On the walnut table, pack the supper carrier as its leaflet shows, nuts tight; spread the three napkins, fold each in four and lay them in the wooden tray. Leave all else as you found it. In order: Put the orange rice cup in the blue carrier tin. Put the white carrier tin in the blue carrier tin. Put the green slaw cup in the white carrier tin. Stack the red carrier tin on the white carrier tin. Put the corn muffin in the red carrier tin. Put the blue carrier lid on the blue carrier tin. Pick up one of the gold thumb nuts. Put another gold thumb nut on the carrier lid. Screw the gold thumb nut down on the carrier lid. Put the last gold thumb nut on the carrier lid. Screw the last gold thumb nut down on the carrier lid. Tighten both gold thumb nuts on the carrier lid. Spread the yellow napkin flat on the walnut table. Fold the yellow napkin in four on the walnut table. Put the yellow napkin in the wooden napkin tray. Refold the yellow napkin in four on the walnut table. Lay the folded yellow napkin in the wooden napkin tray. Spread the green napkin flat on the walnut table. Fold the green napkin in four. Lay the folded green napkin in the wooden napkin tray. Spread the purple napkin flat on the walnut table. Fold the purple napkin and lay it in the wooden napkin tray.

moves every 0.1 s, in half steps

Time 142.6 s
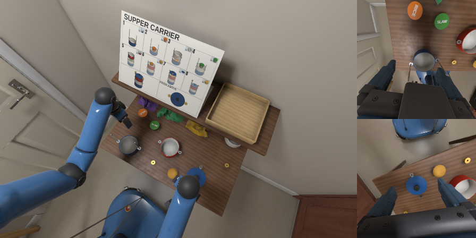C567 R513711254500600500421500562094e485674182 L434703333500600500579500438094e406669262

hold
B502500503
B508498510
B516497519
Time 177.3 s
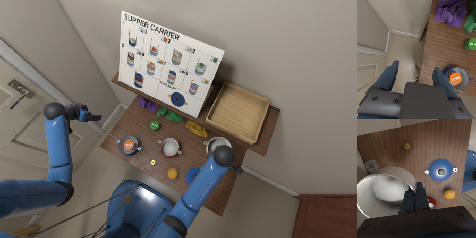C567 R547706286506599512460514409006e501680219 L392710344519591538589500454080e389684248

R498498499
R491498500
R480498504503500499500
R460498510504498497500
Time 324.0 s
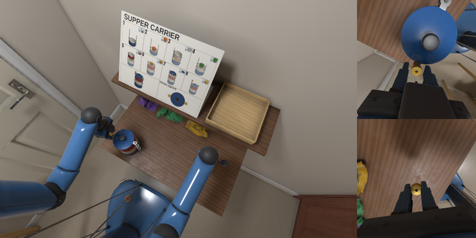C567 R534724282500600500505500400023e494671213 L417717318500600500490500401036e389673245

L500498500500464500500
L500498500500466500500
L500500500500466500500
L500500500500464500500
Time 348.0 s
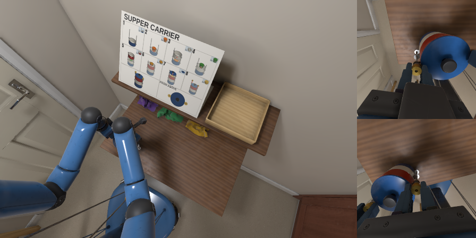C567 R449716308499600500579501438021e474665232 L417717318500600500574500433022e389673245

R500500500498590499500
R500500500498590499500
R500500500500588500500
R500500500500588500500
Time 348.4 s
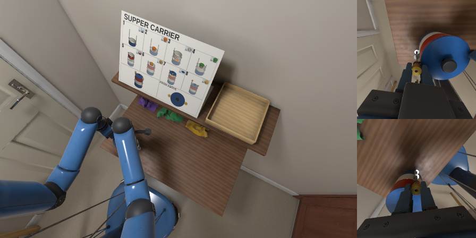C567 R449716308499600500522500403021e474665232 L417717318500600500574500433022e389673245

R500500500498590499500
R500500500498590499500
R500500500500588500500
R500500500500588500500
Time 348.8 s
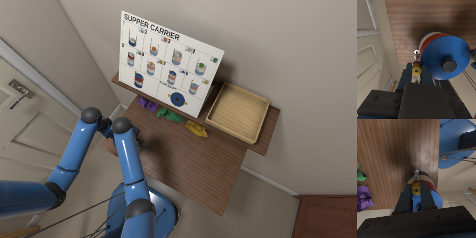C567 R449716308500600500464500407021e474665232 L417717318500600500574500433022e389673245

R500500500498590499500
R500500500500590500500
R500500500500588500500
R500500500499588502500
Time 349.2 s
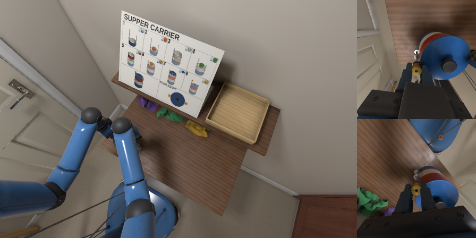C567 R449716308500600500409500458021e473665232 L417717318500600500574500433022e389673245

R500500500499588502500
R500500500500590500500
R500500500500590500500
R500500500499582502500
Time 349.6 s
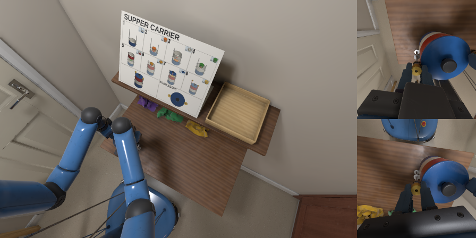C567 R449716308500600500403500524021e474665232 L417717318500600500574500433022e389673245

R500500500500550500500
R500500500500518500500
hold
hold
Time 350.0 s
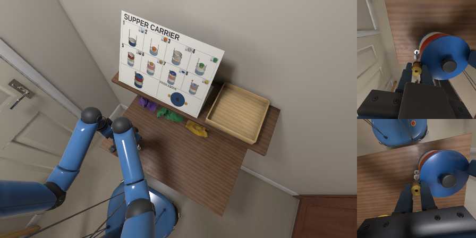C567 R449716308500600500411500546021e474665232 L417717318500600500574500433022e389673245

R500500500500500500513
hold
hold
hold
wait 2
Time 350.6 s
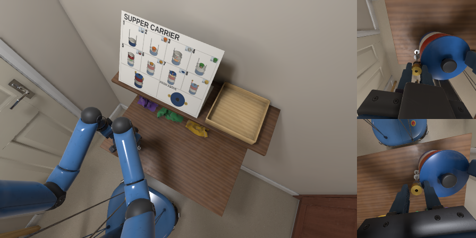C567 R449716308500600500411500546034e474665232 L417717318500600500574500433022e389673245

R500498500500492500500
R500498500500458500500
R500500500500420500500
R500500500500404500500
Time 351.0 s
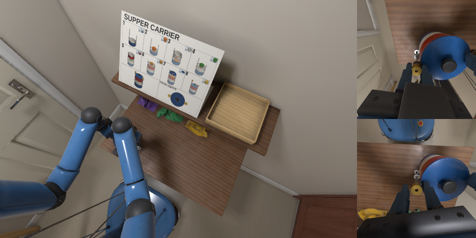C567 R449716308500600500401500516034e474665232 L417717318500600500574500433022e389673245

R500500500500402500500
R498500499500402500500
R498500499500400500500
R500498500500400500500
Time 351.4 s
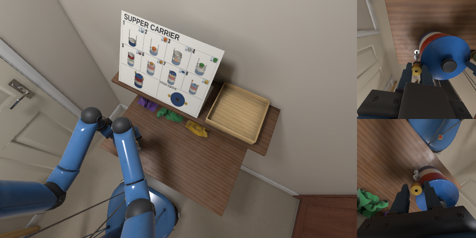C567 R449716308500600500417500444034e474665232 L417717318500600500574500433022e389673245

R500498500500402500500
R500500500500402500500
R500500500500400500500
R500500500500400500500
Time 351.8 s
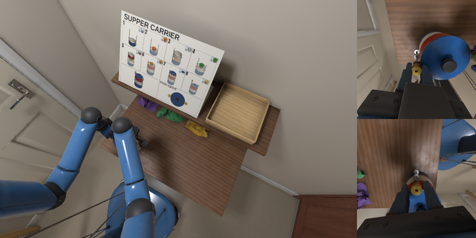C567 R449716308500600500479500402034e474665232 L417717318500600500574500433022e389673245

R500500500500402500500
R500500500500402500500
R500498500502400501500
R500498500502400501500
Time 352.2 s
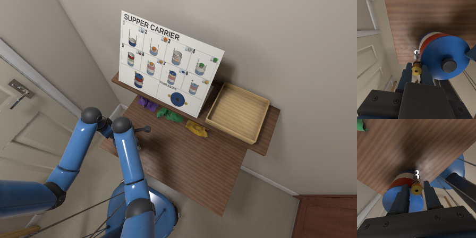C567 R449716308500600500552500414034e474665232 L417717318500600500574500433022e389673245

R500500500500402500500
R500500500500402500500
R500500500500408500500
R500500500500442500500
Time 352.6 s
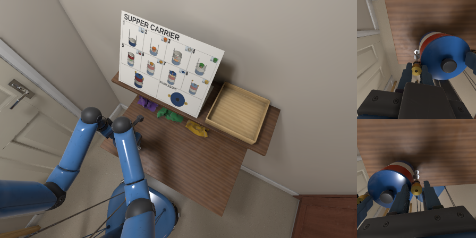C567 R449716308500600500596500471034e474665232 L417717318500600500574500433022e389673245

hold
hold
R498498499500500500466
hold
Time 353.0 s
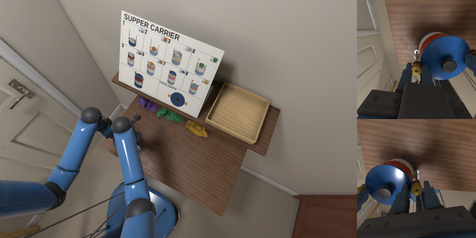C567 R449716308500600500598500480034e473665232 L417717318500600500574500433022e389673245

R500500500
hold
R500500500
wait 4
R500502500500506500500
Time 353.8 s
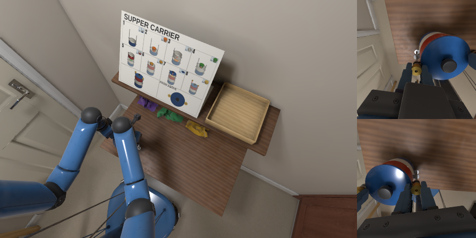C567 R449716308500600500598500480023e474665232 L417717318499600500574500433022e389673245

R500502500500538500500
R500502500500572500500
R500502500500588500500
R500502500500590500500
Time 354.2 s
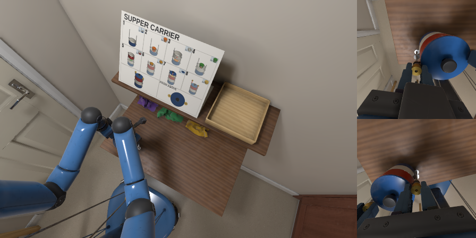C567 R449716308500600500579500439023e474665232 L417717318500600500574500433022e389673245

R500500500500590500500
R500500500500590500500
R500500500500590500500
R500500500500590500500
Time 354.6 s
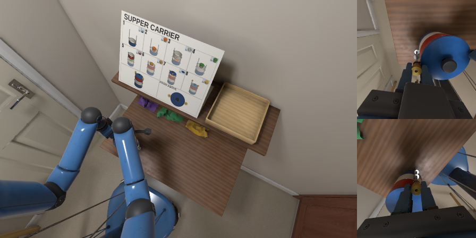C567 R449716308500600500531500405023e474665232 L417717318500600500574500433022e389673245

R500500500500588500500
R500500500500588500500
R500500500498590499500
R500500500498590499500
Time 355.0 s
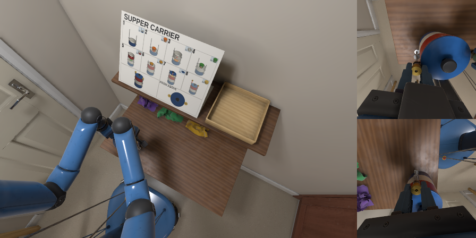C567 R449716308500600500457500410023e474665232 L417717318500600500574500433022e389673245

R500500500500588500500
R500500500500588500500
R500500500500590500500
R500500500500590500500
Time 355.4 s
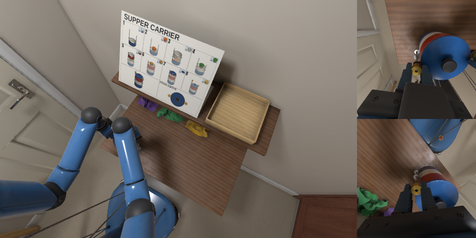C567 R449716308500600500410500457023e474665232 L417717318500600500574500433022e389673245

R500500500500588500500
R500500500500588500500
R500500500500588500500
R500500500500582500500
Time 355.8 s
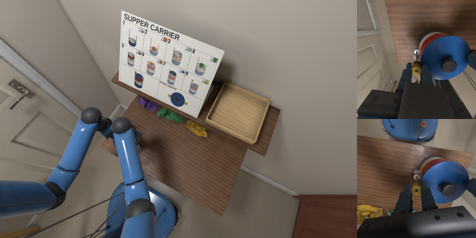C567 R449716308500600500403500523023e474665232 L417717318500600500574500433022e389673245

R500500500500552500500
hold
hold
R500500500500500500500
R500500500500500500511
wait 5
